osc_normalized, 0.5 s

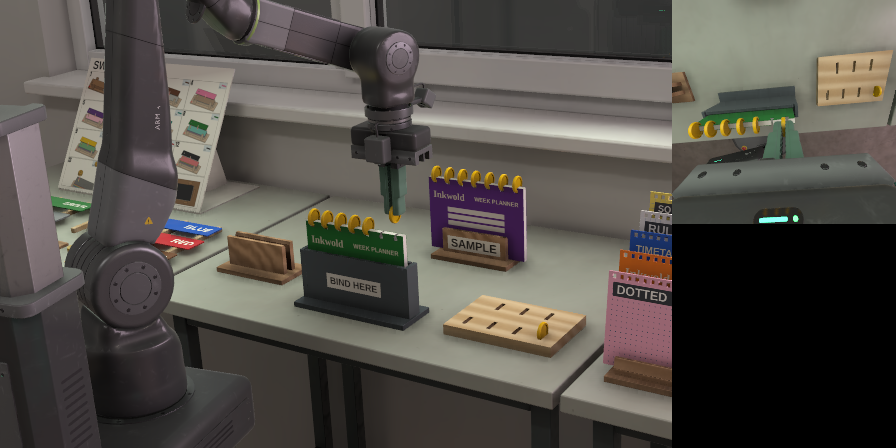R 368 -278 178, 0 0 -100, -19 -98 1, 4. Camera -1072 -891 704, 85 42 -33, 42 -91 -7

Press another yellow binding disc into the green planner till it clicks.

[-0.012, 0.119, -0.021, 0.000, 0.000, 0.000, 1.00]
